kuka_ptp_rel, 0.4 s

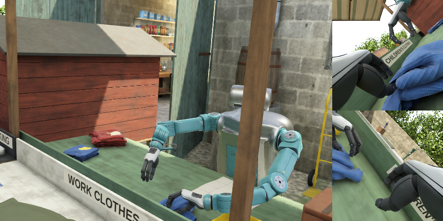R joints 97 30 -74 77 58 -51 27, 733 -111 106, 24 11 -97, 88 40 26, 42, tips 15 18 124, 21 75 125, 4 75 125. L joints 74 16 -40 43 116 -46 -79, 755 74 43, 37 -58 -73, -39 61 -69, 22, tips 15 -29 124, 21 -65 125, 4 -68 125. Torso joints 165. Base. Camera 1691 941 718, -69 -70 -20, -72 69 6

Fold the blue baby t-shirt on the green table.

L: PTP_REL {A1 -1.06, A2 -0.11, A3 0.75, A4 0.63, A5 0.41, A6 0.18, A7 -1.26}
L: GRIP(14.2)
L: SET_thumb({thumb_x 0.0, thumb_y -3.3, thumb_z 0.9})
L: SET_index({index_x 0.0, index_y 4.5, index_z 0.8})
L: SET_middle({middle_x 0.0, middle_y 5.1, middle_z 0.1})
